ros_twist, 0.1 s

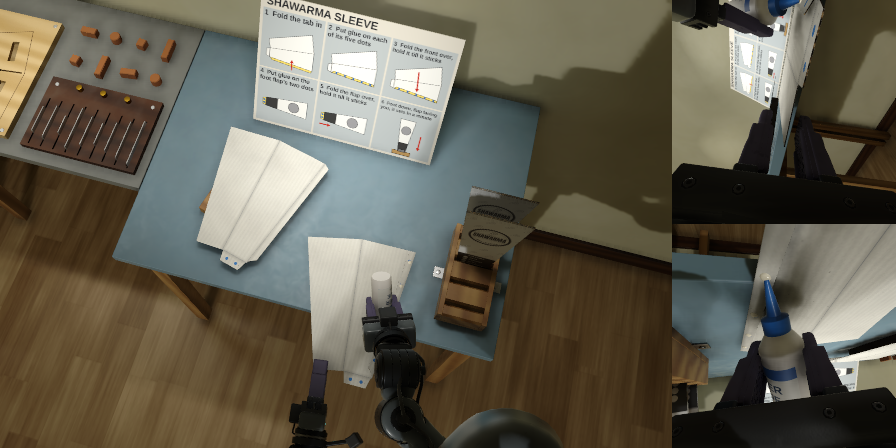R 501 -16 830, 72 4 -69, -6 100 0, 39. L 388 111 781, 99 -17 0, 0 0 -100, 26. Base. Camera 206 81 2091, 35 -1 -94, -3 -100 0

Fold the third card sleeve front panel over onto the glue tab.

right_twist: {linear: {x: 0.000, y: 0.000, z: 0.000}, angular: {x: 0.00, y: 0.00, z: 0.00}}
right_gripper: {position: 0.001}
left_twist: {linear: {x: 0.000, y: 0.000, z: 0.000}, angular: {x: 0.00, y: 0.00, z: 0.00}}
left_gripper: {position: 0.026}
cmd_vel: {linear: {x: 0.000, y: 0.000}, angular: {z: 0.00}}
